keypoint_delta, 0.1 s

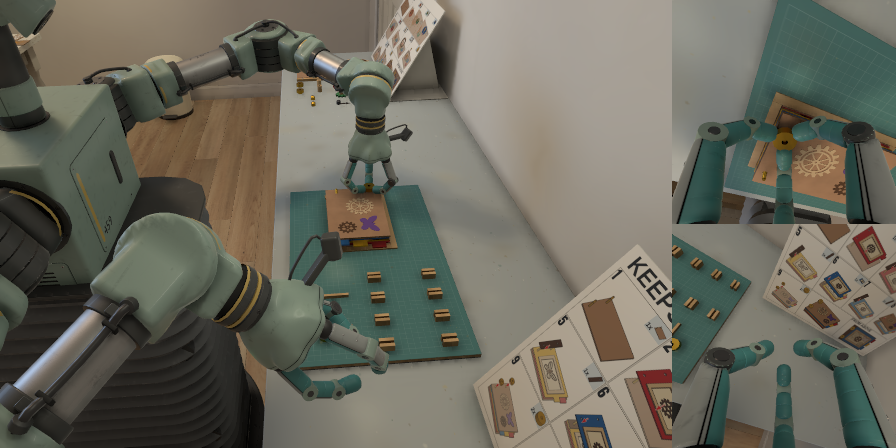R 18 444 316, 70 71 5, 7 0 -100, 27, tips 0 -22 146, 18 10 146, -19 11 146. L 58 590 873, 0 100 -1, 83 0 -56, 19, tips 0 19 132, 14 -8 132, -15 -8 132. Base. Camera 626, -1 62 79, 100 2 0

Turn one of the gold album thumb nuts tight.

R500500500t500500500i499500500m500500500 L499499500478500500526500501t500493496i490506493m510505493 B500500500
